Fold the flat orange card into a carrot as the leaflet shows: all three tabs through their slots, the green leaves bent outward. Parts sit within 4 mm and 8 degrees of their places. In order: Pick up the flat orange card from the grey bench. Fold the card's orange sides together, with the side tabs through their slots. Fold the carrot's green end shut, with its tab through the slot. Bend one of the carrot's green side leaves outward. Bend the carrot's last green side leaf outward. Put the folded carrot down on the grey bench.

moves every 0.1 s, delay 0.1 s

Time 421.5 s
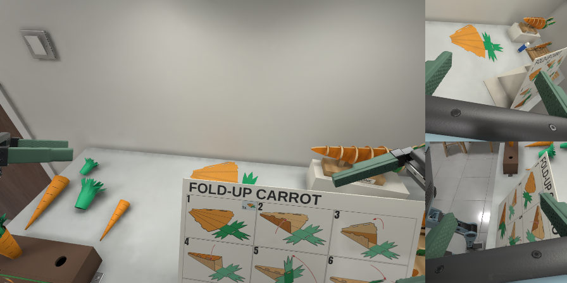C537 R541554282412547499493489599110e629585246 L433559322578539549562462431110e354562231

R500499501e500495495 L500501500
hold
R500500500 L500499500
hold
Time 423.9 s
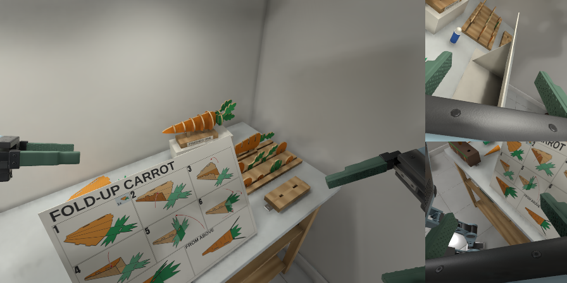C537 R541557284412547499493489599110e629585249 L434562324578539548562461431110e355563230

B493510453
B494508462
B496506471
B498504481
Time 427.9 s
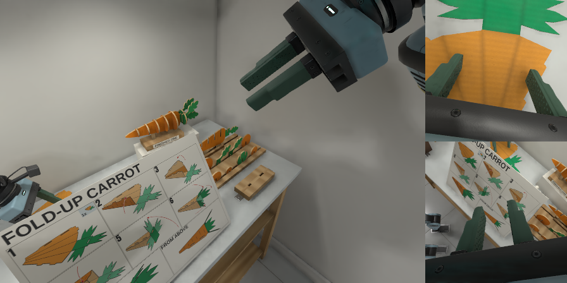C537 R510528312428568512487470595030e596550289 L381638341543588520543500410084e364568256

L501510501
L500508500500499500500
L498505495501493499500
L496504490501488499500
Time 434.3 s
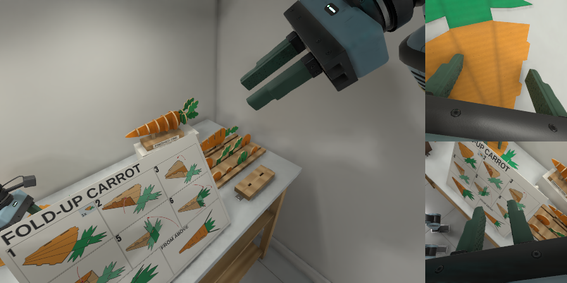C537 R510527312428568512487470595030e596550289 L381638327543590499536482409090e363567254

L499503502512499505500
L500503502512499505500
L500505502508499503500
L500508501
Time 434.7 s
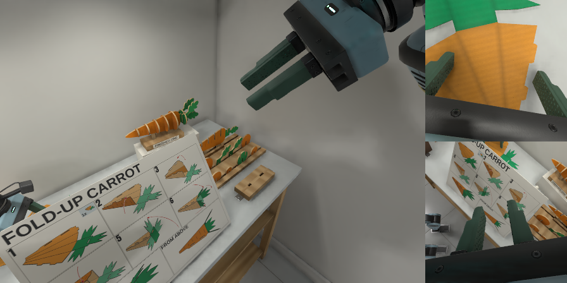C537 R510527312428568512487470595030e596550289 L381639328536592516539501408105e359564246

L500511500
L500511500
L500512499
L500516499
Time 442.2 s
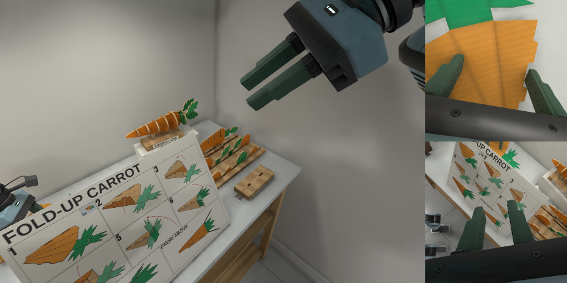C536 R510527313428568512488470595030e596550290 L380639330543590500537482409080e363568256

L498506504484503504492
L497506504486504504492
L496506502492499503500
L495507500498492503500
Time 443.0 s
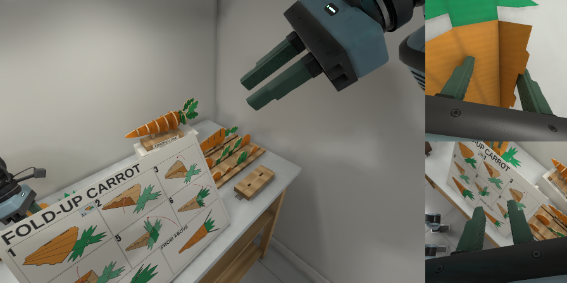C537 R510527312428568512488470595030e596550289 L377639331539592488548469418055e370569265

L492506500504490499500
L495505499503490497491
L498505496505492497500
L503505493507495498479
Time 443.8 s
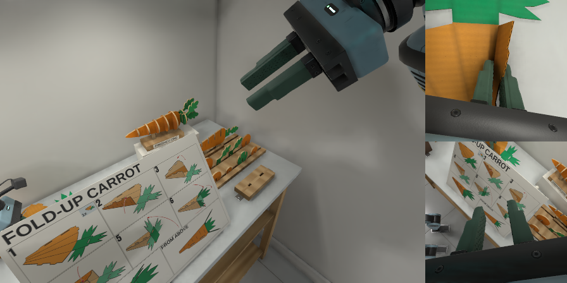C537 R510527312428568512487470595030e596550289 L377641328543589515561483423010e360567249

L505504494511500504500
L504504494510500504500
L503504496506500502500
L501504498502500500500
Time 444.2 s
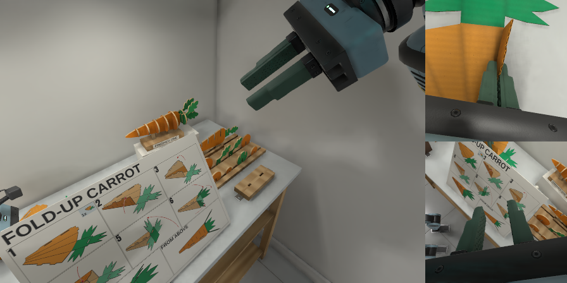C537 R510527312428568512487470595030e596550290 L379641326537588529562500422001e356563240

hold
hold
L497482498505500504500
L494460497509501508500
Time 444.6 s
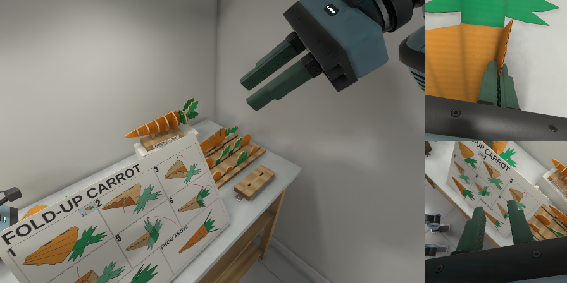C537 R510528312428568512487470595030e596550289 L379638325534589532562504422001e355560236

L492447498511501510500
L493448497511501510500
L494448497510502509500
L496448497508503507500
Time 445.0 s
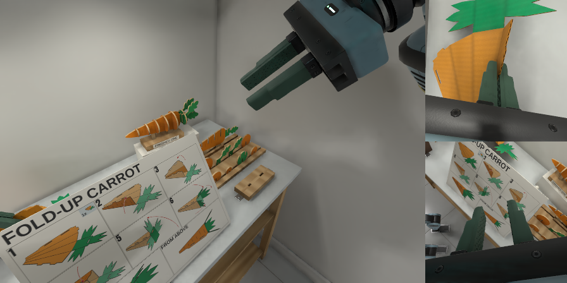C537 R510527312428568512487470595030e596550289 L376615324521586546558526423001e352549225

L499448497505505503500
L502449496502507500500
L505449495499508497500
L506449495498509496500
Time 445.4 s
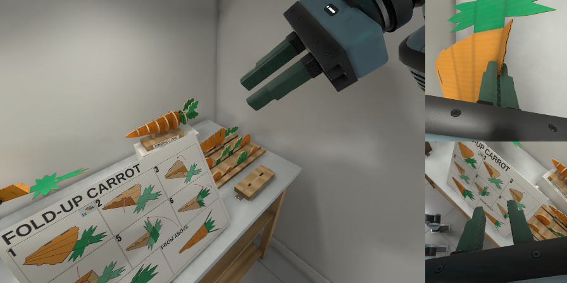C537 R510527312428568512487470595030e596550289 L376595322523585548551531420001e352544220

L506449495498509496500
L507449495498509496500
L509449496498509496500
L511451496498508496500
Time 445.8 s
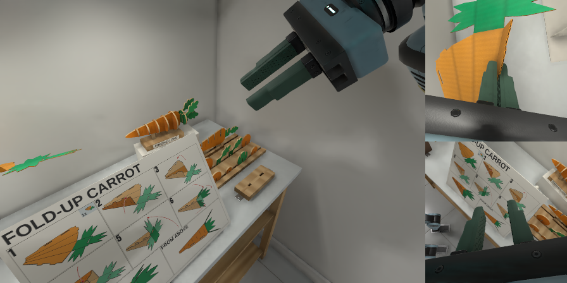C537 R510527312428568512487470595030e596550289 L379572320534584542541526413001e352543221

L517453496498508496500
L525457496499509497500e503505527
L535466496499508498500e504502525
L543475497500507498500e504500524
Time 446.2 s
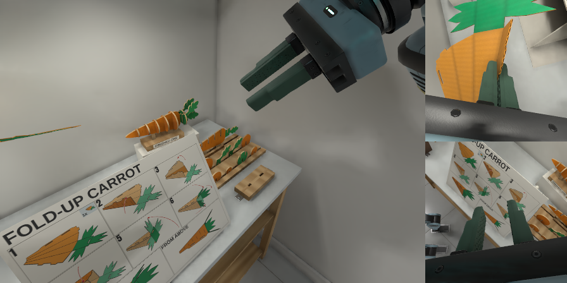C537 R510528313428568512487470595030e596550290 L388553318543583535531523408001e353547232

L549486498500505499500
L552493498501504500500
L552498499502504500500
R498501500 L552502500502503499500
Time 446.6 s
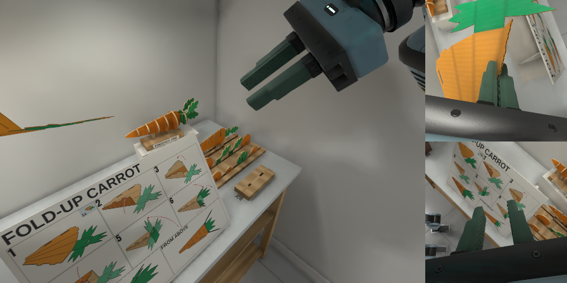C537 R510527312428568512487470595030e596550289 L412547316546583532523524406001e357547244

R489506501 L553503500501503499500
R479510502 L553503499501503500500
R473513503 L552503500502503500500e514500529
R473513503 L552503499502503500500e517497530
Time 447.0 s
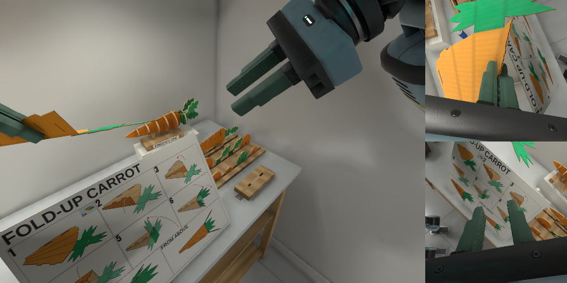C537 R503531313428568512487470595030e592551291 L435548316547582532519526405001e362548256

R474513503 L552503499502503500500
R474513503501500500496 L553503499502503500500
R475515503 L552504499501503500500
R477515502 L550503499501503500500
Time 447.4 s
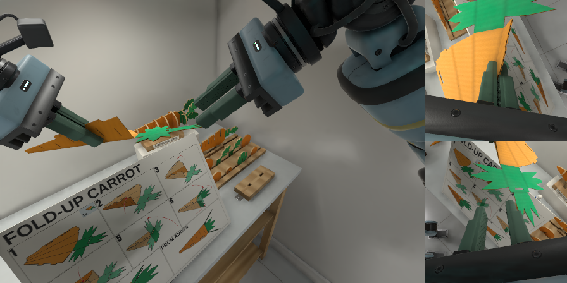C537 R492537314428569512487470594026e586553293 L455550316548581532516528405001e369548268

R482514502 L541502499
R488511502 L529501499501501500500
R494505501 L515500500
L505500500
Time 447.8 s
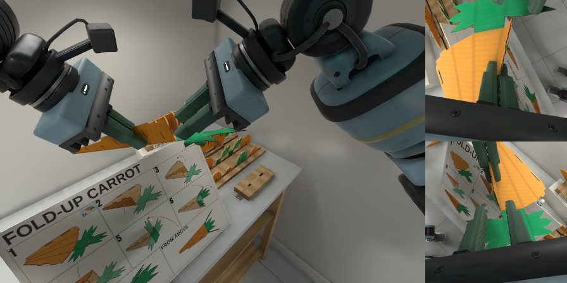C537 R486542315428568512487470594026e582555294 L471551316549581532513529405001e380548280

R500500500
hold
R499501500
R495506502498500500500
R489511503497499500500
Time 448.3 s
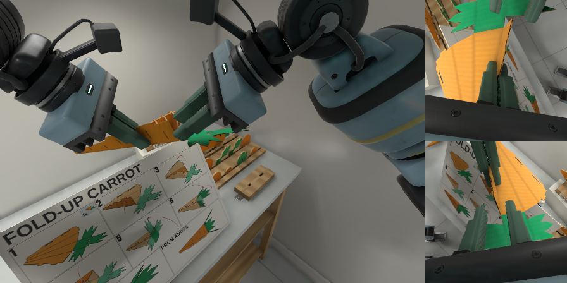C537 R485543316428568512487470594026e581556294 L471551316549581532513529405001e381547281

R487513503
R487513503499499500500
R489511502
R492508501
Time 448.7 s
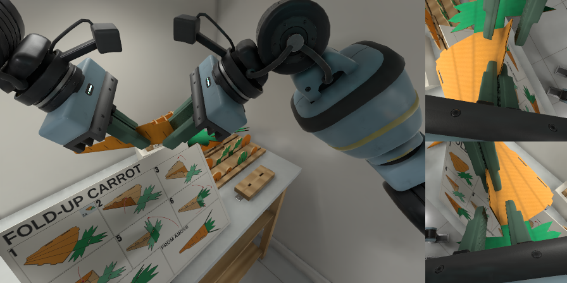C537 R479549317428569509486473595026e577559295 L471551316549581532513529405001e381547281

hold
R499501500
R500500500500500500474
hold
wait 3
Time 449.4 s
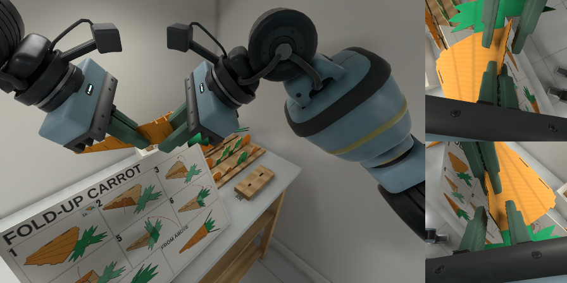C537 R478550317428569509486473595026e576559295 L471551316549581532513529405001e381547281

hold
hold
hold
L500500500501501500525
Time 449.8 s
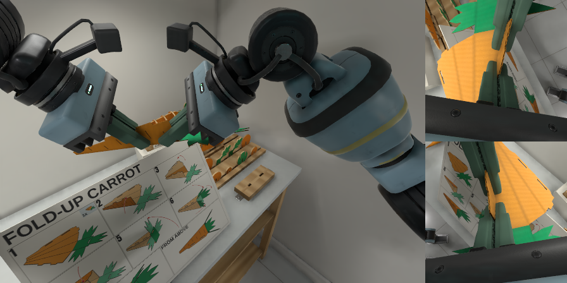C537 R478549317428569510486472595001e576559295 L471551316549581532513529405001e381548281

hold
hold
hold
L498498500500500500540
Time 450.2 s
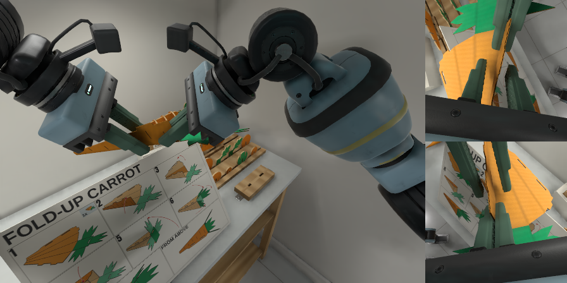C537 R478550317428569509486473595001e576559295 L471551316549581532513530405026e381548281

L491486496499499500540
L483476493496499499540
R501500500503500499500 L482481499491498498535
R502500501507499499500 L484493509485496497500
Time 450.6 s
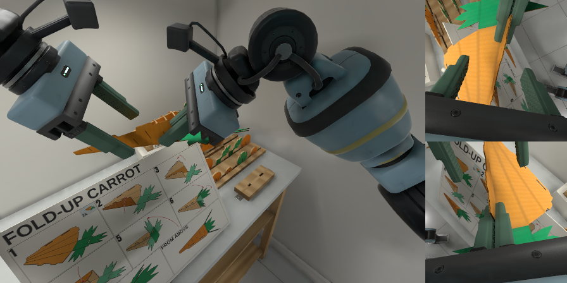C537 R478550317428569510486472595001e576559295 L466544314550582529514526404076e380545279

R504501502512498499500 L486500516483495495500
R505501502516497499500 L486502519483494494500
R506501501517497499500 L486500519484494493500
R505500501518496499500 L487498517484494492500
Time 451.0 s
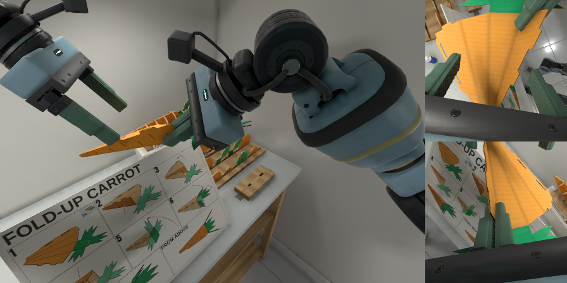C537 R480550318429567521482454587001e579559294 L460544321555583512523499403090e380546279

R505501502518496499500 L490499517484495492500
R505501502517497499500 L493500517484496492500
R506501502517497499500 L498502517485496491500
R506501501518497499500 L502503517485496491500
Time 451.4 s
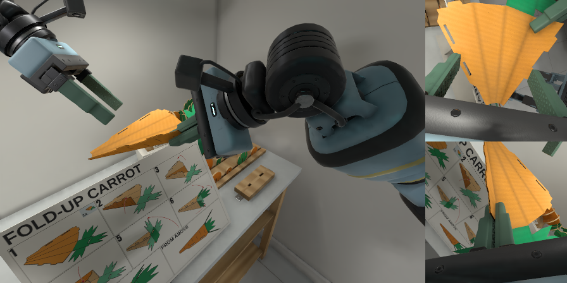C537 R482550318428561534477433571001e584560293 L456543329565576497527473408090e382548281

R506501501518497499500 L504503517485498490500
R505500501517497499500 L507503515486499490500
R504500502514497499500 L519511508492499493500e508507506
R503501501510498500500 L529519500498499496500e503513501
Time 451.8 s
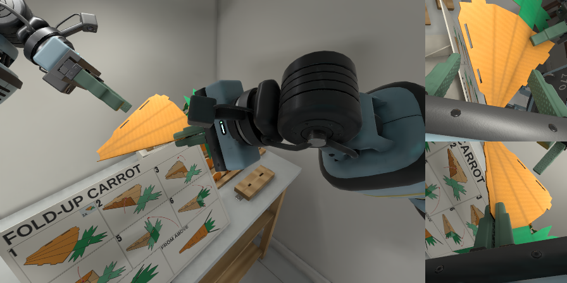C537 R485550319427550546473417548001e591563290 L460546335576563483524449417090e388551286

R502501500505499500500 L527519495501499499500
L520514495
L510509498
hold
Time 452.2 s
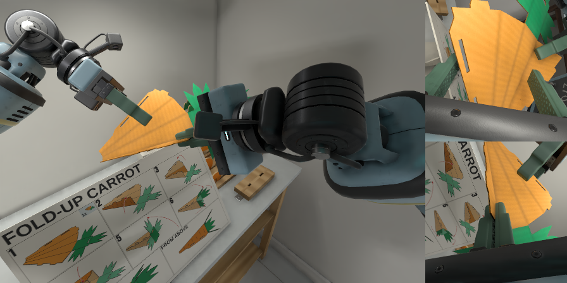C537 R485550319427548548472414544001e592564290 L469552334576562484524450417090e389555286

hold
hold
L506503494497501498470
L512505489494502497460
L510501490496502499460
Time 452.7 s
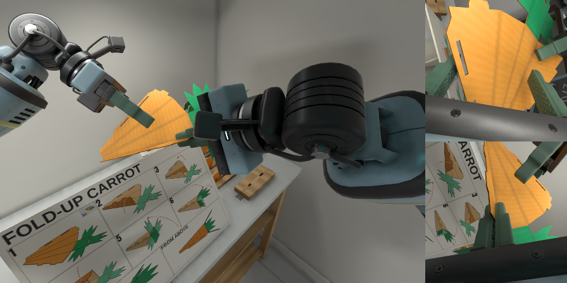C537 R485550319427548548472415544001e592564290 L470553333577561483523448418089e389556286

L505496492499501500460
L502497494500500500470
L500499498
hold
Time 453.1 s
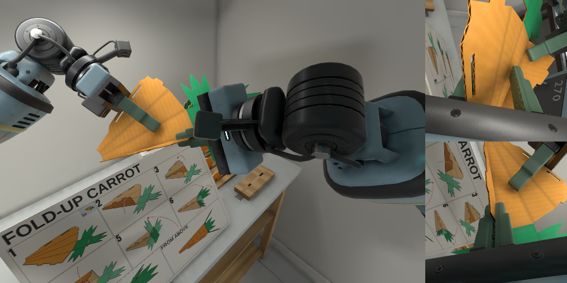C537 R485550319427548548472415544001e591564290 L473552329578560480521445419031e390557287

L500500501500500500490
L500500500500500500490
L500501501500500500490
L499501501500500500490
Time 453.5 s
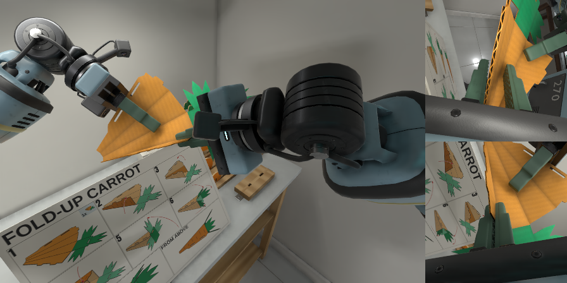C537 R485551319427549548472415544001e591564290 L473552329578559479521444419021e390557286

L500501501501500500494
hold
L500501500500499501504
hold
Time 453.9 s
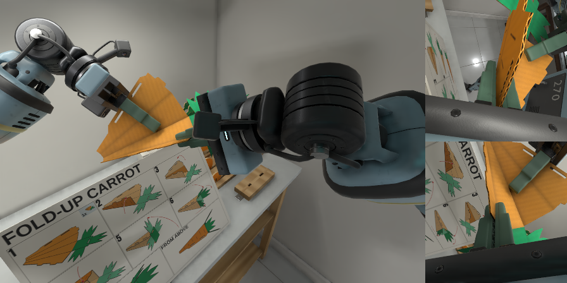C537 R485550319427549548472415544001e591564290 L473552329578559479520445419004e390557287

L500500500501500500500
L500500500505499502497
L500500500510497504500
L500500500512496505506
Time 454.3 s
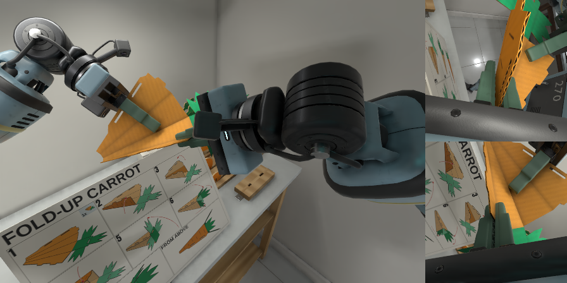C537 R485550319427549548472415544001e591564290 L473552329577562483523449417002e389556286

L499499500510497505500
L497497501500500500500
L494495502491503496508
L488489502492505495500
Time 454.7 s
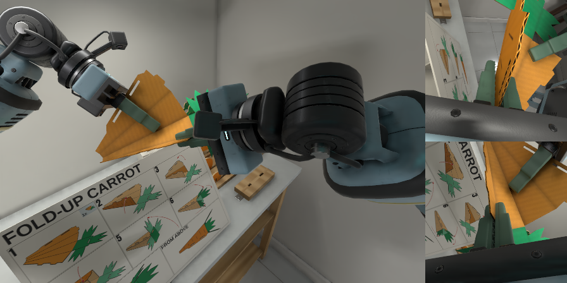C537 R485550319427548548472415544001e591564290 L473551329575566490527457414006e387555285

L485481500499505496494
R501500499499500499500 L485477498506504498500
R501500499498501498500 L488480497510501500500
R501499499495502495500 L494492500511495503500
